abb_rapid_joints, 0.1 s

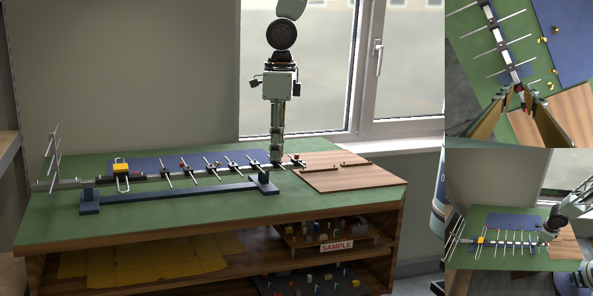R joints 21 36 127 0 17 7, 589 -211 911, 0 0 -100, -48 -88 0, 32. Torso joints 157. Base. Camera 1046 933 1293, -23 -93 -29, -97 24 0
MoveAbsJ [20.8,35.9,127.1,0.5,17.1,7.4], vmax, fine, tool0;
g_MoveTo 31.8;
Set_torso [157.2];
Set_base [0.0,0.0,0.0];

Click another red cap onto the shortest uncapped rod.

MoveAbsJ [20.8,35.7,127.1,0.5,17.3,7.4], vmax, fine, tool0;
